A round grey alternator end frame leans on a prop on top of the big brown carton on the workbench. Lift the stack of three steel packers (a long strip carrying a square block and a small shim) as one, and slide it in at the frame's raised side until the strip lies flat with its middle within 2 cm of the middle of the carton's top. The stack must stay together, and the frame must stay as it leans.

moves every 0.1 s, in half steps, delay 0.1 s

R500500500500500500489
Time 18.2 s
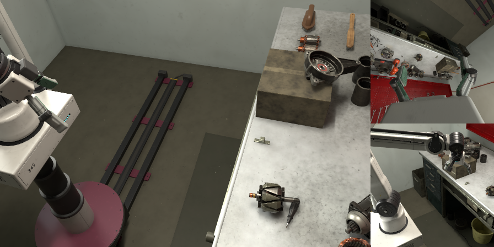C548 R408642398539590521463495593126e306575486

R507504505496494497500
R518512512487486492479
R540526527478476487500
R562542544472470484488
R585558559467466480500
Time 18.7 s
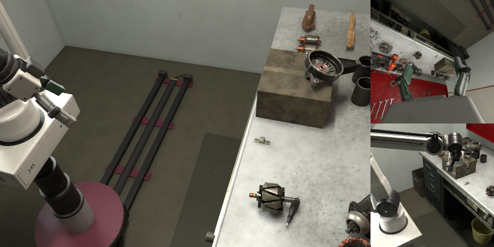C548 R412645400541589517455504589103e304575486

R601570573463464479485
R612576580459460477500
R616580583453458478485
R618580585449454479500
R619580587445452479486
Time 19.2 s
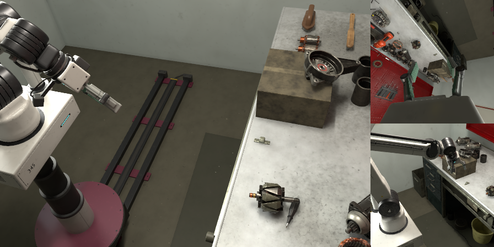C548 R436662417552585502434538564073e299575478

R619578587441450482500
R620578585439450484486
R620578585436448486500
R619580587434448491485
R619580587435448495500
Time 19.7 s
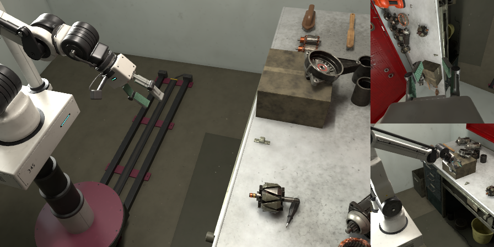C548 R461678435563577487424564514046e315572466

R619580587435448499485
R619580587436448503500
R617582587436450505500
R618582585441450508500
R618584583445450513500
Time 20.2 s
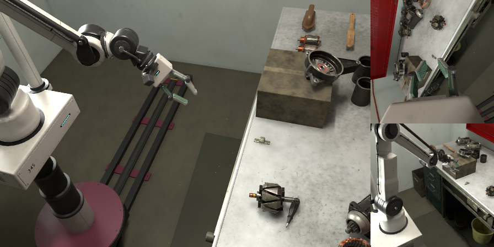C548 R483694451568569477428558462031e343574464

R619588577450450517500
R618594569452452517500
R618600555454454516500
R619606543458456516500
R617608527462460515500
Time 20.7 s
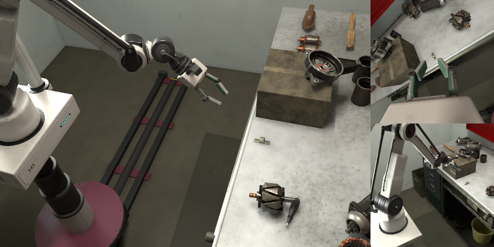C548 R509713465569568476444529423031e377586470

R613610515465464513500
R601604503467468512500
R586592492471470510500
R565572489479478507500
R545550490
